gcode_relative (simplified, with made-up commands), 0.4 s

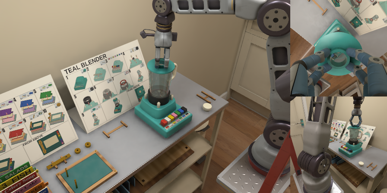R 810 144 297, 0 0 -100, 70 -71 0, 32, tips 19 -24 146, 18 24 146, -18 23 146, -18 -23 145. Base. Camera 139 881 924, 56 -54 -63, -68 -73 2

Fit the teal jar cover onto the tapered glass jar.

G91 G1 X-0.2 Y0.0 Z-8.0 A0.0 B0.0 C0.0 S16.8
